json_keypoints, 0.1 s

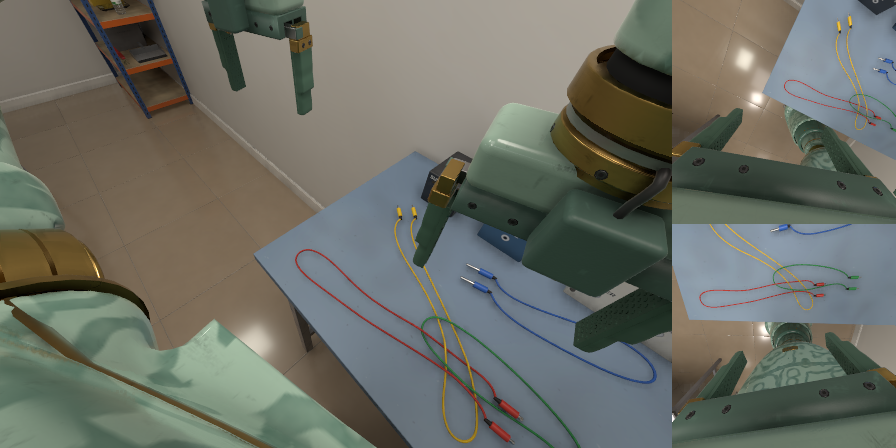R 286 -8 362, 0 0 -100, 0 -100 0, 110. L 397 324 383, 0 0 -100, 0 -100 0, 110. Base. Head 34 50. Camera 137 42 553, 53 35 -77, 56 -83 0
{"right": {"points": [286.8, -8.0, 481.9, 286.5, 57.0, 361.9, 286.4, -73.0, 361.9]}, "left": {"points": [396.9, 324.4, 503.2, 396.9, 259.3, 383.3, 396.8, 389.3, 383.2]}, "base": [0.0, 0.0, 0.000], "head": [0.588, 0.877]}

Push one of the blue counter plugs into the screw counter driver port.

{"right": {"points": [285.3, -7.2, 482.7, 285.2, 57.8, 362.7, 285.2, -72.2, 362.7]}, "left": {"points": [395.7, 324.7, 503.5, 395.8, 259.7, 383.5, 395.7, 389.7, 383.5]}, "base": [12.0, 4.1, 0.088]}
